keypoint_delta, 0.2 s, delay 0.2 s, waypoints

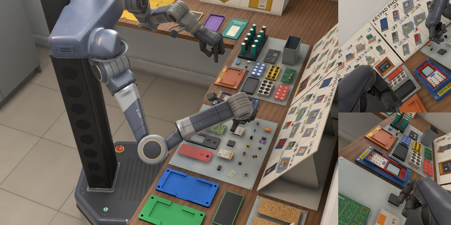R 169 1193 1179, -13 99 6, 45 0 89, 26, tips 16 18 106, 16 75 108, 6 43 74, -10 40 66, -22 39 59. L 115 1116 1463, 27 95 -16, -81 32 50, 0, tips 21 -44 80, 18 -48 124, 6 -44 74, -10 -40 66, -22 -38 59. Base. Camera 1992, -4 69 72, 100 6 0

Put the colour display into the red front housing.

R501503493497499496501499504t500499501i500500499m500500500r500500500l500501500 L500501501500499498500499498t500500500i499499500m500500501r500500501l500500500 B500500500
